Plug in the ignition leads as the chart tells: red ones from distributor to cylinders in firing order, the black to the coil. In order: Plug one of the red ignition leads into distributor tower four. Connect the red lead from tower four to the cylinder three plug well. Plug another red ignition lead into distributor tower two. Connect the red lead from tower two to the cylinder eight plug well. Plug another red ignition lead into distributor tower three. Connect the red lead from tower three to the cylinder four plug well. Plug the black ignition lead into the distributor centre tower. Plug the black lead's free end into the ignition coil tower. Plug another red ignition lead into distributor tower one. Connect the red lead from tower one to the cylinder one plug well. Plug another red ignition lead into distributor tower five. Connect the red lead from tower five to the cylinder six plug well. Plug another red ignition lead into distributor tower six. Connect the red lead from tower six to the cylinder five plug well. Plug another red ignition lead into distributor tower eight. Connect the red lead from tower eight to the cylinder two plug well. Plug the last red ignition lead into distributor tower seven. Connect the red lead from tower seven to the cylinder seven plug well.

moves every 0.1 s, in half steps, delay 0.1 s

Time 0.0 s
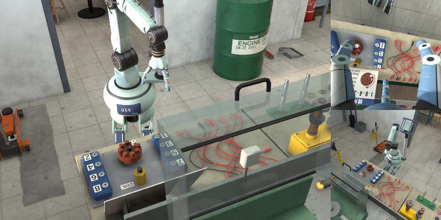C537 R487730612501600501600499504142t500418647i571541647m429541647e434644676

hold
B502500505
B507502518
B514504535
B521505550
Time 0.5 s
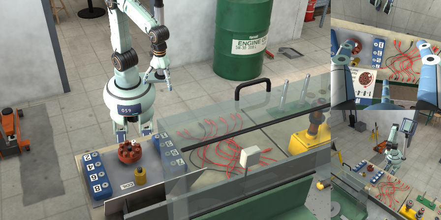C537 R490730613501600500600499508142t500418647i571541647m429541647e434644675

B525506560
B526507565
B526508565
B524507559
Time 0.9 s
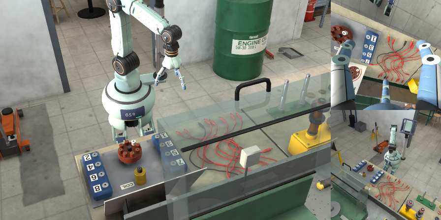C537 R506730613500600501597499526142t500418647i571541647m429541647e439644665

B520505548
B513504534
B506502517
hold
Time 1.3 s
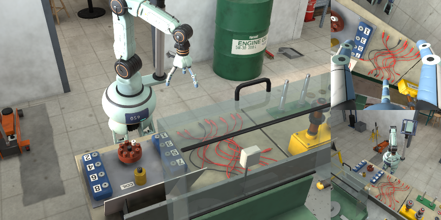C537 R517730615500600501592499539142t500418647i571541647m429541647e444644657

hold
hold
hold
hold
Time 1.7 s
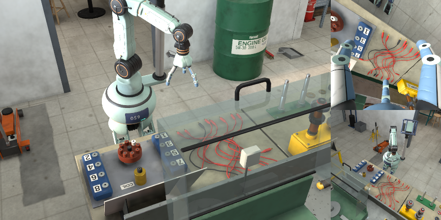C537 R517730615500600501592499538142t500418647i571541647m429541647e444644657

hold
R508510504500512500500t500502500i498499500m502499500
R518522505502528502500t500512500i490494500m510494500
R530536509504544502500i490494500m510494500
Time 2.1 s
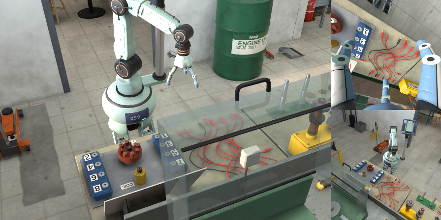C537 R518731616500600501595499532142t500419647i569540647m430540647e445645657

R539546510504554502500t500510500i491495500m509495500
R539550512506558500500t500507499i491495499m509495499
R539548512506560498500t500506500i491495500m509495500
R537548512506560498500t500505500i491495500m509495500
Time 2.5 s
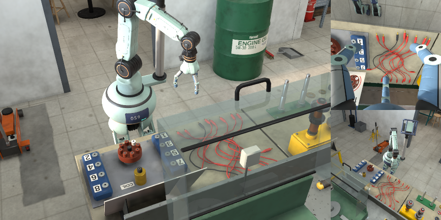C537 R526741618500600505600500491116t500433647i557533647m443533647e453646652

R537548512504560498500t500506500i490494500m510494500
R539550512504560496500t500507500i490494500m510494500
R539548512506560496500t500508500i490494500m510494500
R537548512506560496500t500508500i490494500m510494500
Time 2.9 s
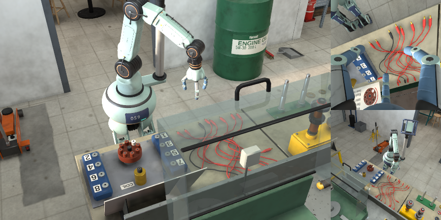C537 R535752621504600508585500448093t500441647i545526647m455526647e461648648

R535548514504560494500t500508500i490494500m510494500
R535548514502560494500t500508500i490494500m511494500
R537548514502560494500t500508500i489494500m511494500
R537548514502560494500t500511500i489494500m511494500
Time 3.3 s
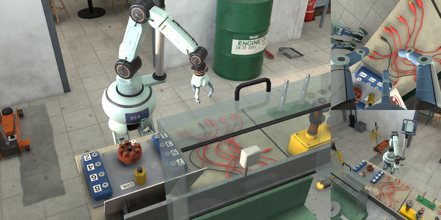C537 R543763624511599507553500415069t500451647i534519647m466519647e469651645

R537548514502560492500t500512500i494497500m505497500
R535548516502560494500t500512500i495497500m505497500
R535548516502560496500t500512500i497498500m503498500
R535546514500560498500t500504499i494497498m506497498
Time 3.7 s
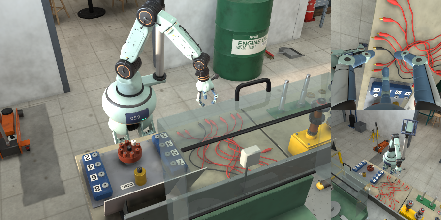C537 R551774627516599502509500400047t500464647i526515647m474515647e477654644

R533546514500562502500t500514495i480488491m520488491
R531542513502560506500t500504499i495497498m505497498
R527542511502560510500t500514496i486492494m514492494
R524540509507558514500t500498503i510506505m490506505
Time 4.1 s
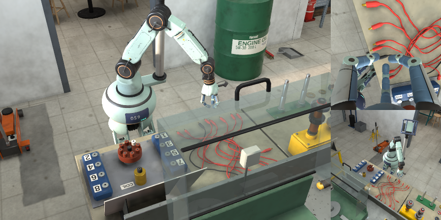C537 R558784630512599496464500407022t500475644i514508643m486508643e488660644

R522538509509558516500i510506504m490506504
R520536507511554514500t500494503
R518532505510546510500
R514524503508536508500
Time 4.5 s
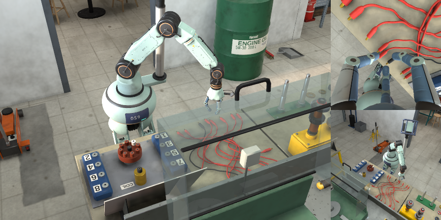C537 R562792632500600501429500430036t500474647i522513646m478513646e500668643

R510516504506526506500
R504508502502514502500
hold
hold
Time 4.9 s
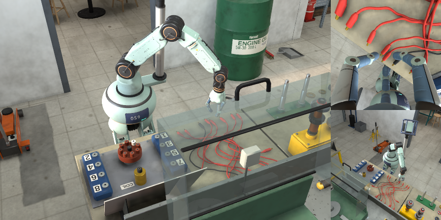C537 R564795633496600504418499442038t500473647i523514647m477513647e504673641

hold
hold
R493512512500502498500t500501500i499499500m501499500
R485526527498506498500
R478536539498510498500
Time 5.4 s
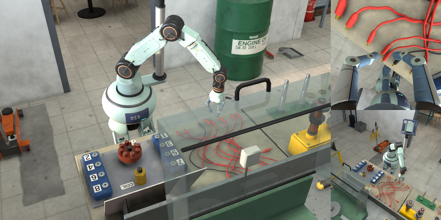C537 R563796634497600504418500443038t500473647i523514647m477513647e504673642

R474542547496512498500
R474544547496510498500
R476544543496510496500
R483542529
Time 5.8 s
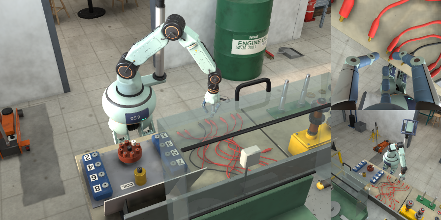C537 R558805643499600501414499449036t500474647i522513646m477513646e507673645

R491540516500504500500
R496534508
R498524502
R502514500
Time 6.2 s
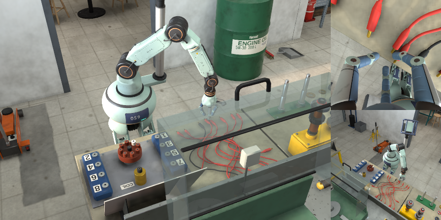C537 R556814647499600500412499453036t500474647i522513646m478513646e511677647

R504510500
R504508502
R506508502i502501501
R512506501
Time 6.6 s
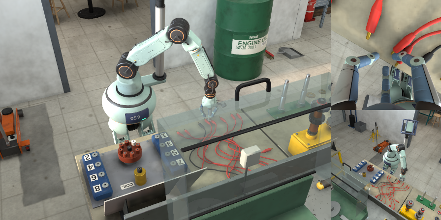C537 R556816647499600500412500453035t500474647i521513646m478513646e512679647

R518506503
R522506505i504498501
R526506505t500498500i504497501
R528506505i507494502
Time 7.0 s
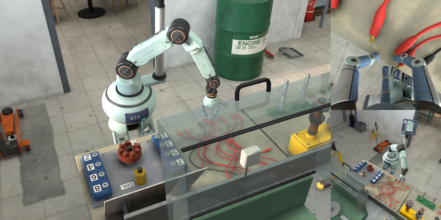C537 R559816648499600500412499453035t500475646i518519646m478513646e513680647

R524504505t500497501i505496501
R522504505
R520502503i505496501
R512486499500502500500t500497501
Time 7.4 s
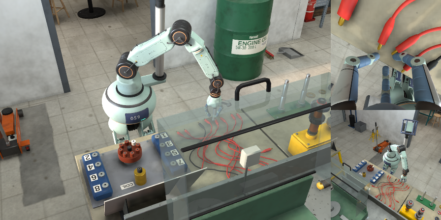C537 R564816649500600500412500453035t500475646i522513646m478513646e515682648

R506464494500506498500i503498501
R505442478500516498500t500500501i499501500
R504430464500526500500t500501500i497502500
R506434460500532500500
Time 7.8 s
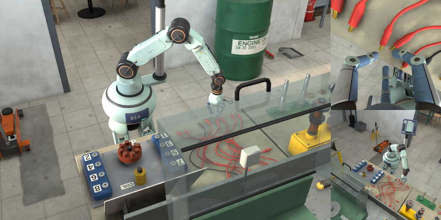C537 R566809647500600500409500458038t500472647i526511647m477513646e512678648

R506446462500530502500
R507460470500522502500
R505472480500516500500
R502486490
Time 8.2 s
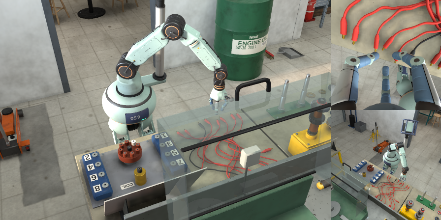C537 R567797639500600500402500478036t500474647i523513647m477513646e506673645

hold
hold
hold
hold
R500514496500502500500
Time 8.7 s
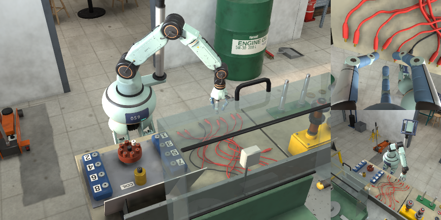C537 R568795638500600500402500482036t500474647i523513647m477513646e505672645

R500530490500506500500
R501542486500508500500
R501548484500508500500
R499550484500506500500
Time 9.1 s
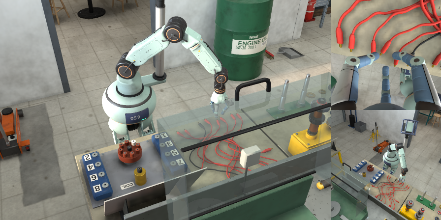C537 R568802635500600500401500486036t500474647i523513647m477513646e508675643

R499548488500504500500
R500542494
R500536498500502498500
R500528498
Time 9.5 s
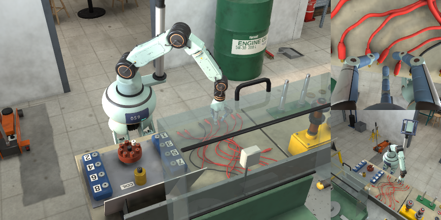C537 R568812633500600500401500489036t500474647i523513647m477513646e513682641

R500518500
R500508500
hold
R500500500
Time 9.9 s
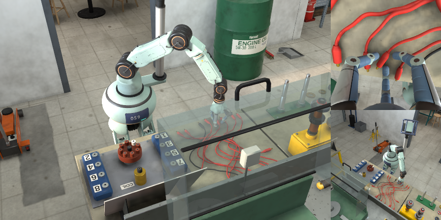C537 R568815633500600500401500489036t500474647i523513647m477513646e514684640

hold
Rt500506500i495498500m504498500
hold
Rt500506500i495497500m504498500
Rt500506500i495497500m504498500
Rt500506500i495497500m504498500
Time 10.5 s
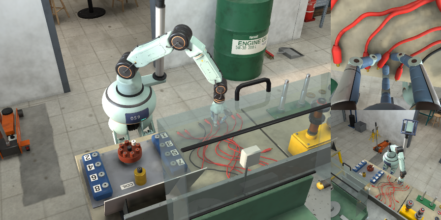C537 R568815633500600500401500489026t500480647i518510647m481511647e514684640

Rt500501500i495497500m504497500
Ri499499499m505497499
Rm506496499
hold
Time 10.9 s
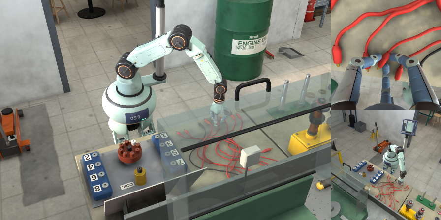C537 R568815633500600500401500489022t500480648i515509647m484510647e514684640

Rt500501499m505497500
Rm506496499
hold
Rm507495498
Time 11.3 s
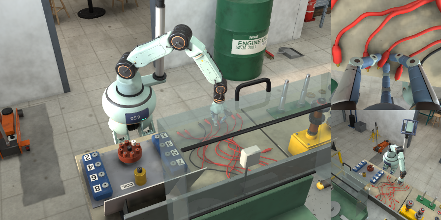C537 R568815633500600500401500489020t500479647i515508646m487509648e514684640

hold
Rm507495498
hold
Rm507495498
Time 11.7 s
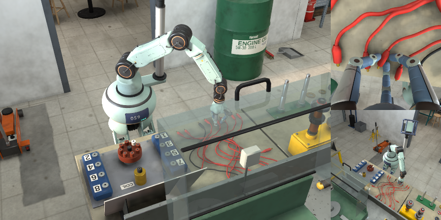C537 R568815633500600500401500489019t500479647i515508646m489508648e514684640

Rt500506498i495497498m508494496
Rt500517492i483490490m520487486
Rt500526486i473485481m529481475
Rt500528484i474485480m530479472
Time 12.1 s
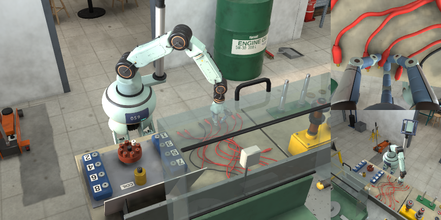C537 R568815633500600500401500489009t500480647i509505643m496507646e514684640

Ri477486482m525479475
Ri476486481
Rm524479476
hold
Rt500521489i482489487m520485483
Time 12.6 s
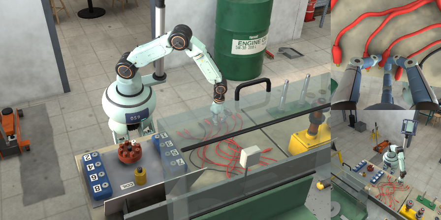C537 R568815633500600500401500489008t500481646i508506643m497507645e514684640

Rt500507497i493496496m507494495
Rt500499500i501500500m499500500
Rt500497500i503502500m497501500
Rt500496500i504502500m497501500
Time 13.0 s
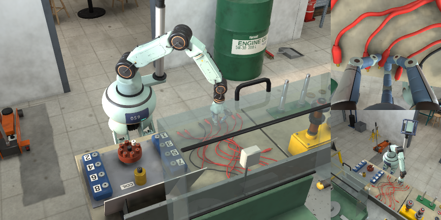C537 R568815633500600500401500489011t500479647i509506643m496508646e514684640

Ri503501500
Rm498501500
Rt500502500
Rt500504500
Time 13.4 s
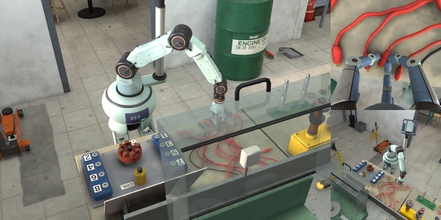C537 R568815633500600500401500489017t500476647i512507643m494509646e514684640

Rt500503500i501501501m495502500
Ri502501501m491503500
R500502500
R500506500
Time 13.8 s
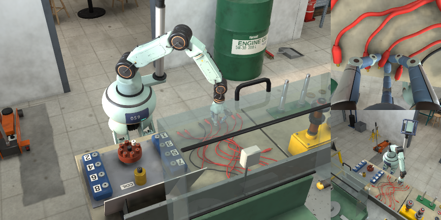C537 R568815633500600500401500489019t500479647i513508644m488511645e514684640

R500506500
R500506500
hold
Ri501500501
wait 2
Rt500504500i504502502m501496501
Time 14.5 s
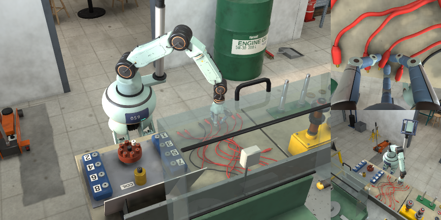C537 R568816633501600500401501489022t500480646i514509645m484513646e515685640

hold
Rt500499500
Rm503496500
Rm503496500
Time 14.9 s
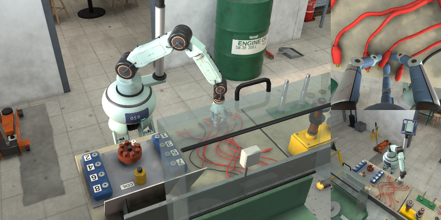C537 R568816633501600500401501489023t500480647i517510646m485511646e515685640

hold
Rm504496500
hold
Rm504496500
Rm504496500
Rm504496500
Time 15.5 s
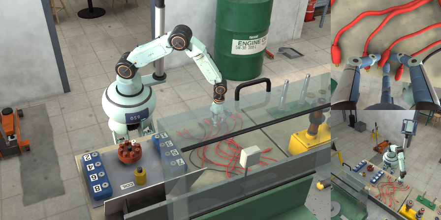C537 R568816633500600500401500489022t500478647i518511647m488508647e515685640

Rt500501500m505496500
hold
Rm505496499
Rm505496499
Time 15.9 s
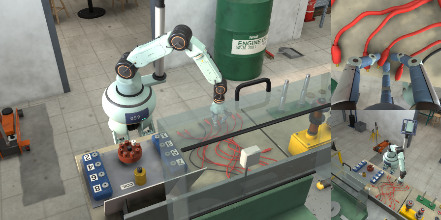C537 R568816633500600501401500489021t500477647i518511647m491506647e515685640

Rt500503499i499499500m502497499
Rt500513495i487492493m513491491
Rt500522489i475486485m524485481
Rt500528484i471483478m531481472
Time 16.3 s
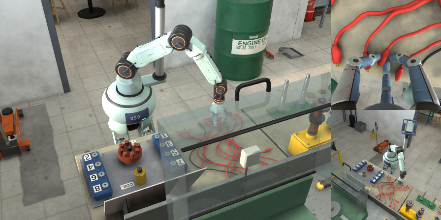C537 R568816633500600500401500489013t500479647i512507644m494507646e515685640

Ri480488484m527479474
Ri480488484m526479475
Rt500525486
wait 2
R498476494498498502500
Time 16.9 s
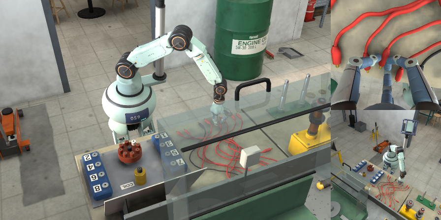C537 R568816633501600500401501489008t500481645i508505642m498507645e515685640

R499446486496496502500
R502416464494490500500
R503402438490484498500m524478475
R504400420486478497500
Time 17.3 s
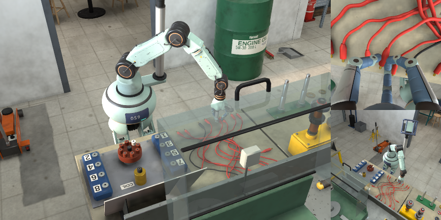C537 R568805629500600498401500485008t500481645i508505642m498507645e510679640

R506406412484474497500
R506414408484474497500
R506416406484474497500
R506414404484472495500
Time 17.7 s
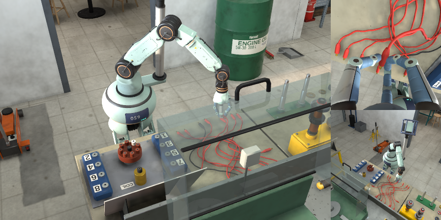C537 R569784610505599487405501467008t500481645i508505642m498507645e500670637

R506414406484472493500
R506414406484474493500
R504414406486474493500
R504414406486474491500
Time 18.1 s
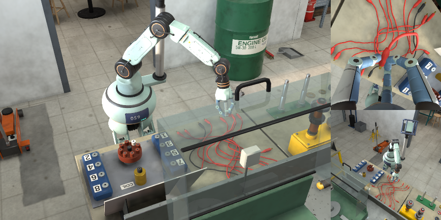C537 R571765588514596478414500448008t500481645i508505642m498507645e492665634

R504410408485472489500
R504406416483470487500
R502398424481470483500m523477476
R501390438479468479500
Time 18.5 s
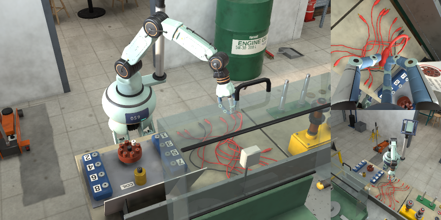C537 R572745568527592472427500431008t500481645i508505642m498507645e485663631

R500384450479466475500
R496380464479466471500
R497376472480464467500
R497378476482464467500
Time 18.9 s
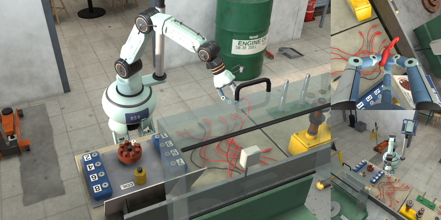C537 R573719556551580468447500415008t500481645i508505642m497507645e475657632

R497376476482464465500
R499376476486466463500
R501380474490466462500
R501390476492468464500
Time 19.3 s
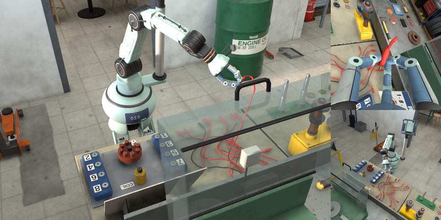C537 R573691551577559477471500404008t500481645i508505642m497507645e468655631

R501402478495470468500
R501424484497476474500
R502448490499484480500
R502474496499492488500m523476475
